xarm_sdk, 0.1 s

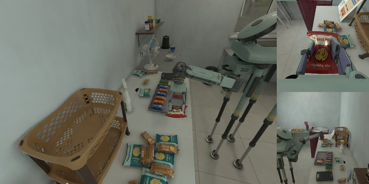R 648 593 1147, 0 81 -58, 100 0 0, 50. Base. Camera 684 1141 1627, 25 -79 -56, -96 -25 -7
arm.set_servo_cartesian([647.8, 593.1, 1146.8, 180.0, -54.3, 89.9])
arm.set_gripper_position(354)
base.move(0.0, 0.0, 0.0)

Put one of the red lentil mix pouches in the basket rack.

arm.set_servo_cartesian([647.7, 593.0, 1147.6, 179.9, -54.4, 89.9])
arm.set_gripper_position(351)
base.move(0.0, 40.7, 0.0)
